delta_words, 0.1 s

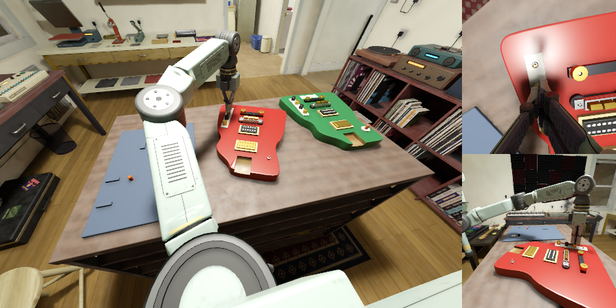R -12 382 634, 0 100 1, 94 0 -35, 0. Base. Head -14 48. Camera 467, 0 74 67, 100 0 0

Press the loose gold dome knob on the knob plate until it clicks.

R left 1 down 15 tipaway 0 open 1 B500500500 E500500
